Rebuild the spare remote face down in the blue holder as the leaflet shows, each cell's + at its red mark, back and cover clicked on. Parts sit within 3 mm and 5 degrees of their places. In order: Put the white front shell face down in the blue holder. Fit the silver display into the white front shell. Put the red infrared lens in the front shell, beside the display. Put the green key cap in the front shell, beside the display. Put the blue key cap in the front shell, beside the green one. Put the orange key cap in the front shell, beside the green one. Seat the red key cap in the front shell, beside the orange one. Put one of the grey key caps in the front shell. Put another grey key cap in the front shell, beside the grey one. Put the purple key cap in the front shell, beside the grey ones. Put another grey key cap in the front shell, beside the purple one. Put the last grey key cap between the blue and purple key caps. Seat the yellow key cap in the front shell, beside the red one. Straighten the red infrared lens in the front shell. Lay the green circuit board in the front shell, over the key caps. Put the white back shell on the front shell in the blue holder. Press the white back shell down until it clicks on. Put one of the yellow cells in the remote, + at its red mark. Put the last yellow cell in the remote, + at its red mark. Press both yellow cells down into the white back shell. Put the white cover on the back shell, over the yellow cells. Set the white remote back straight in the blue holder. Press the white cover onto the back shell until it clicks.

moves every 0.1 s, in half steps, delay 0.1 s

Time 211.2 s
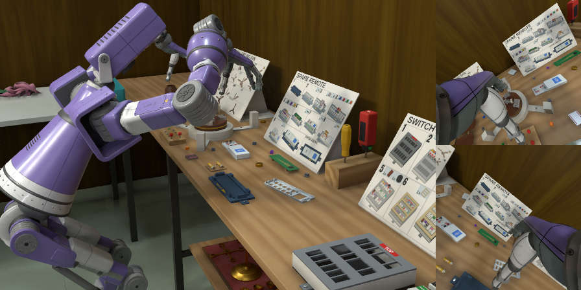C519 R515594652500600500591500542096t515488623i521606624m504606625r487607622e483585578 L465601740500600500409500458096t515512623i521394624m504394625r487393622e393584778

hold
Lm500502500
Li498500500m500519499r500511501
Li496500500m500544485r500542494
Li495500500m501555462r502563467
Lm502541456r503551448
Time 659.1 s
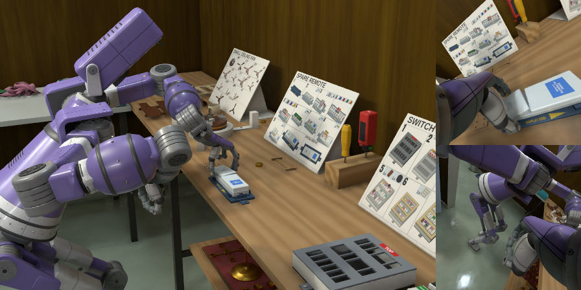C519 R457637526500600500449500586000t518539604i520553607m507545565r490542557e404608499 L501660646502600501416502446069t515495625i523411625m506411625r490460566e452596701

Rt503520487i504482486m500500501r500500501 Lt500496500i500505500m500505500
Rt502515490i503486490m500500497r500501498
Rt502511493i503490493 Li500505500m500505500
Rt501506496i502494496m500500497r500501498 Lt500497500i500505500m500505500
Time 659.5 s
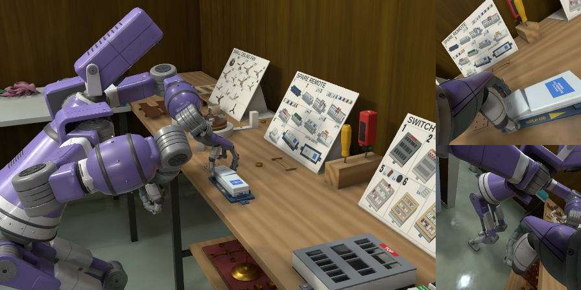C519 R457637526500600500449500586000t517541604i519551606m507544563r490543557e404608499 L501660646502600501416502446060t515492625i523416625m506416625r490460566e452596701

Rt501501499i501498499m500501497r500501498 Lt500497500i500505500m500505500
Rt500497501i500502501r500501498 Lt500497500i500505500m500505500
Ri497503502m500500501r500499500 Lt500496500i500505500m500505500
Rm500499504r500499503 Lt500496500i500505500m500505500
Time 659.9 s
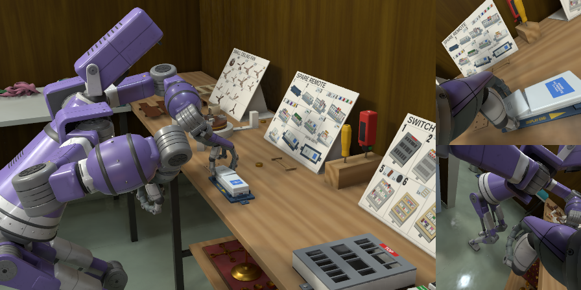C519 R457637526500600500449500586000t518539604i520553607m507545561r490544555e404608499 L501660646502600501416502446052t515489625i523422625m506422625r490460566e452596701

Rt500505498i500495497m500499505r500498504 Lt500499500i500501500m500501500
Rt502514492i503487491 L499500499t500494499i500502499m500502499r500500499
Rt503519487i504482486m500500501r500500501 Lt501489499i500504500m500505499r500500497
Rt503515489i504486489m500500497r500501498 Lt501487498i499506499m500506498
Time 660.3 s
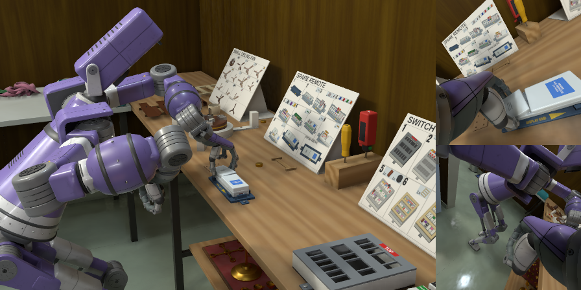C519 R457637526500600500449500586000t517541604i519551606m507544566r490542559e404608499 L501660646502600501416502446050t515487624i524422625m506422625r490459564e452596701

Rt502511493i503490493 Lt501489499i499507499m500507498r500500497
Rt502506496i502494496r500501498 Lt501487499i499509499m500509498r500500497
Rt501501499i501498499m500501497r500501498
Rt500497501i499503501r500501498 L500500500501500501500r500500497
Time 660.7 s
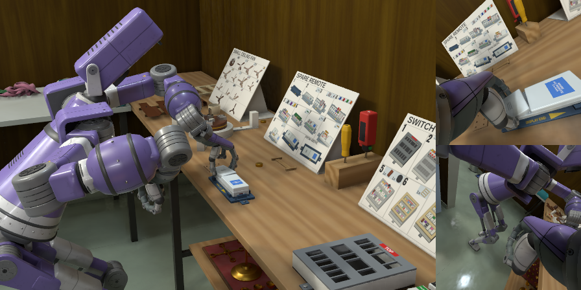C519 R457637526500600500449500586000t518541604i523551606m507544562r490543556e404608499 L501660646502600501416502446049t515487624i523423625m507423625r490459561e452596701

Rt499497501m500501500r500500499
Rm500499504r500499502 Lr500499497
Rt501505497i501495497m499499506r500498504 L499498499
Rt502514492i503487492 L499496499
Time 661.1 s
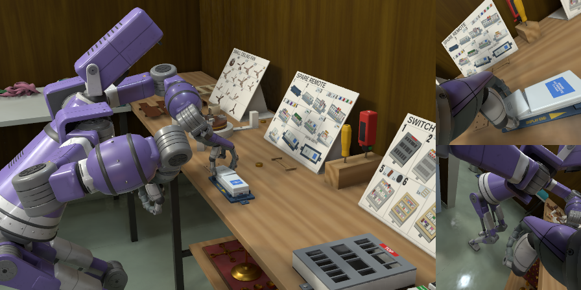C519 R457637526500600500449500586000t518539604i520553606m507544565r490542557e404608499 L501660646501600501416502446049t515487624i523423625m507423625r490459557e452596701

Rt503520487i504482486m500500501r500500501 L499492499i500507499r500499499
Rt502515490i503486490m500500497r500501498 L500488500
Rt502511493i503490493 L501484501500502500500
Rt502506496i502494496m500500497r500501498 L503480503500504500500
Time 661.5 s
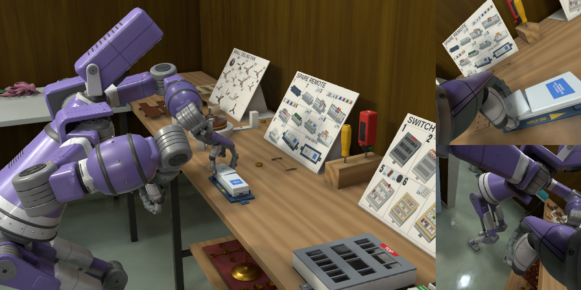C519 R457637526500600500449500586000t517541604i519551606m506544564r490543557e404608499 L501658646501600502415502447049t515487625i524423625m507423625r490458556e452595701

Rt501501499i501498499m500501497r500501498 L511478509500510500500
Rt500497501i499502501r500501498 L519480515500516500500e486486520
Rt499497501i497503502m500501500r500499500 L526484520499520499500e483488526
Rm500500503r500499503 L526488520499522499500e483492526
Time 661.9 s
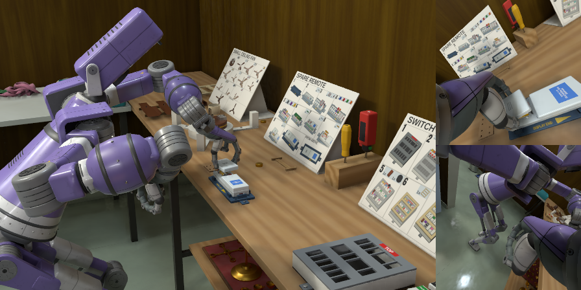C519 R457637526500600500449500586000t518539604i520553607m506545561r490544555e404608499 L504654649501600501411502455049t515488625i524423625m507423625r490458556e449592704

Rt501505498i501495498m500499505r500498504 L523492517500520500500
Rt502514492i502487491 L516494512500514500500
Rt503520487i503482486m500500501r500500501 L509498508500508500500
Rt503515490i503486489m500500497r500501498
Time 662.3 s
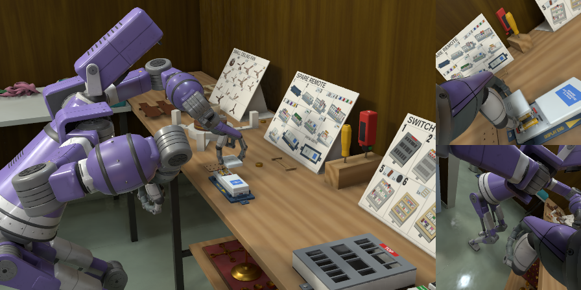C519 R457637526500600500449500586000t517541604i520551606m506544566r490542559e404608499 L508653651501600501406502465049t515488625i524423625m507423625r490458556e447592708

Rt502511493i502490493
Rt502506496i502494496m500500497r500501498
Rt501501499i501499499m500501497r500501498
Rt500497501i499503501r500501498 L497500497
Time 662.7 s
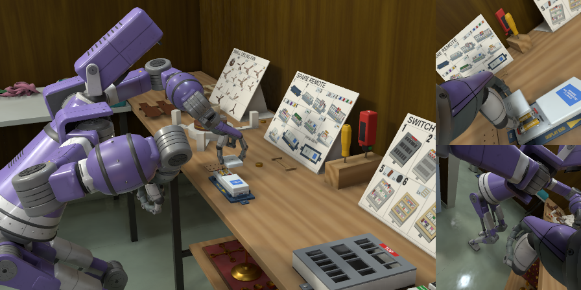C519 R457637526500600500449500586000t518541604i523550606m506545562r490543556e404608499 L508653651502600501406502466049t515488625i524423625m507423625r490458556e447592708

Rt499497501m500500501r500500499 L495500494
Rm500499504r500499502 L487504488
Rt501505498i501495498m500499506r500498504 L480506483499502499500
Rt502514492i502487492 L477508480
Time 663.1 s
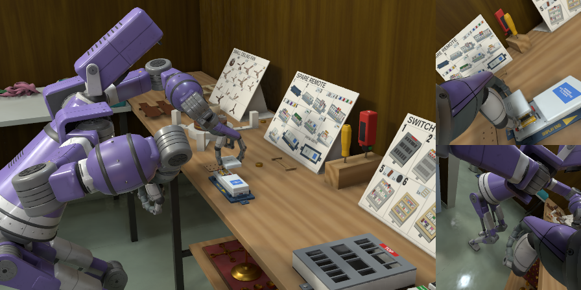C519 R457637526500600500449500586000t517539604i521553607m506544565r490542557e404608499 L506654649502600501406502466049t515488625i524423625m507423625r490458556e447593707

Rt503520486i503482486m500500501r500500501 L477510480
Rt503515490i503486490m500500497r500501498 L481514485
Rt503511493i503490493 L488516489
Rt502506496i502494496m500500497r500501498 L495516494
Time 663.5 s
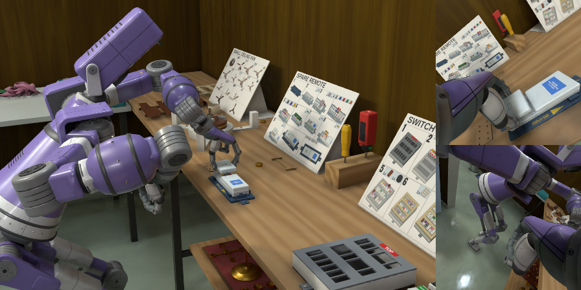C519 R457637526500600500449500586000t517541604i519551606m506544564r490543557e404608499 L502656646502600501406502467049t515488625i524423625m507423625r490458556e448594706

Rt501501499i501499499m500501497r500501498 L499512496
Rt501497501i500503501r500501498 L500510500
Rt500497501m500501500r500499500 L500506500
Rm500500503r500499503 L500504500
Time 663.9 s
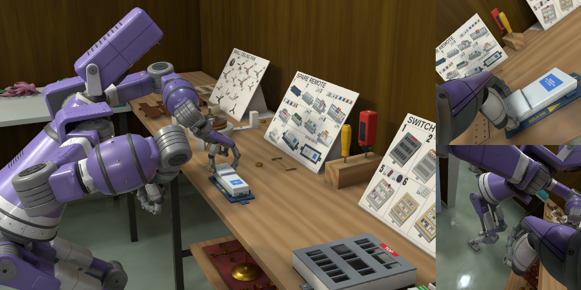C519 R457637526500600500449500586000t518539604i520553607m506545561r490543555e404608499 L502658646502600500406502466049t515488625i524423625m507423625r490458556e449595706

Rt500505498i500495498m500499505r500498504
Rt502514492i502487492
Rt503520486i504482486m500500501r500500501
Rt503515490i504486490m500500497r500501498
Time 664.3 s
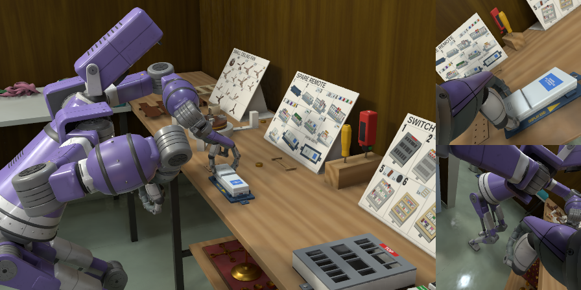C519 R457637526500600500449500586000t517541604i519551606m506544566r490542559e404608499 L502658646502600500406502466049t515488625i524423625m507423625r490458556e449595706

Rt502511493i503490493
Rt501506496i502494496m500500497r500501498 L500500497
Rt501501499i501499499m500501497r500501498 L502502496
Rt500496501i499503501r500501498
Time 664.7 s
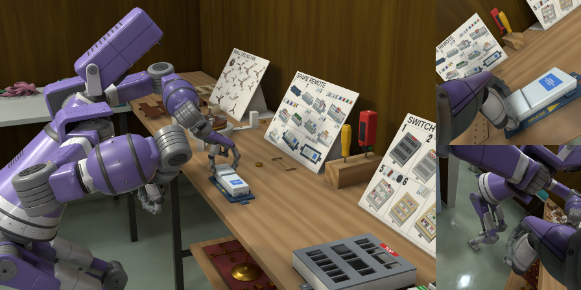C519 R457637526500600500449500586000t518541604i523550606m506545562r490543556e404608499 L502658645502600500406502466049t515488625i524423625m507423625r490458556e449595706

Rm500500501r500500499 L500504500
Rm500499504r500499502 L500504500
Rt501505497i501495497m500499505r500498504 L500504500
Rt502514492i503487492 L500504500e499492501
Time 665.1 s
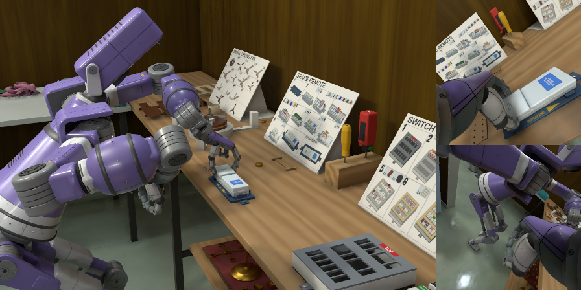C519 R457637526500600500449500586000t518538604i520553606m506544564r490542557e404608499 L502659645502600500406502466049t515488625i524423625m507423625r490458556e449596706

Rt503520487i504482487m500500501r500500501 Le499494501
Rt502516490i503487490m500501497r500501498 L500504500500500500500
Rt502511494i503490494m500500497
Rt501506496i502494496m500500497r500501498
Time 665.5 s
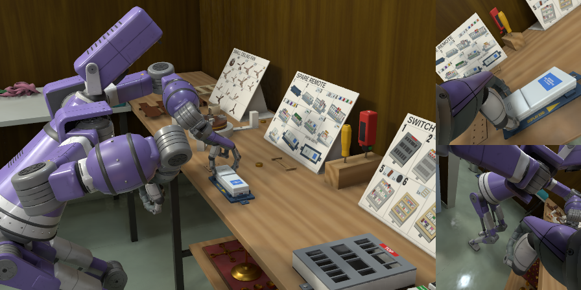C519 R457637526500600500449500586000t517541604i519551606m507545563r490543557e404607499 L502660645503600500406503467049t515488625i524423625m507423625r490458556e449595706

Rt501501499i501499499m500501497r500501498
Rt500497501i500503501m500501497r500501498
Rt500497501m500500501r500499500
Ri500502501m500499504r500499503 Lt501487498m499506499r500499499
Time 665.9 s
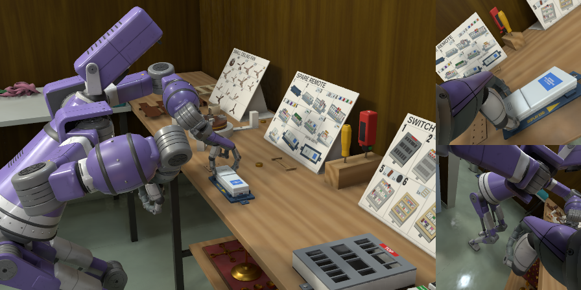C519 R457637526500600500449500586000t517539604i520553607m507545561r490543555e404607499 L502660645503600500406503466049t515488625i524423625m507423625r490458556e449595705

Rt501505498i501495498m500499506r500498504 Lt500494500i500503500m500503500
Rt502514492i503487491 Lt500501500i500499500m501500500r500501500
Rt504520487i504482486m500500501r500500501 Lm500499500r500501501
Rt503515490i503486489m500500497r500501498 Lt500502500i500499500m500498500
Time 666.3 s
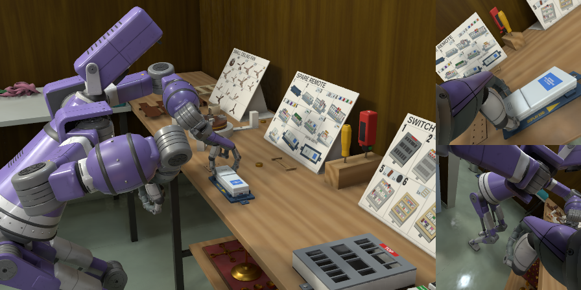C519 R457637526500600500449500586000t517541604i519551606m507544566r490542559e404607499 L502660645502600500406502466052t515489625i524422625m507422626r490458556e449595705

Rt502511493i503490493 Lt500502500i500498500m500498500
Rt502506496i502494496m500500497r500501498 Lt500504500i500496500m500496500
Rt501501499i501498499m500501497r500501498 Lt500503500i500494500m500495500r500501504
Rt500497501i499503501r500501498 Lt500501500r500501505
